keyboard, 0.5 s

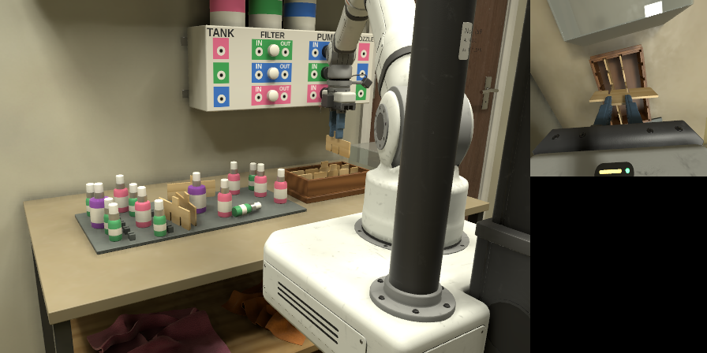R 209 218 1277, 0 100 0, 38 0 -92, 23. Base. Camera 382, 0 26 96, 100 -2 0

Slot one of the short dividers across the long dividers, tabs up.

> d27 f19 w17 q6 x23
